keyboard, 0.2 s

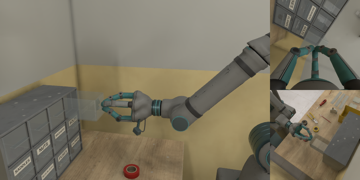R -112 322 764, -97 3 24, -3 -100 1, 1, tips 0 -13 180, 7 4 178, -8 5 178. Camera 578, 0 33 95, 100 1 0

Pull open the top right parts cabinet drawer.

> d21 s4 k1 e1 l6 z5 thumb 0 -6 0 index 5 2 1 middle -5 2 0
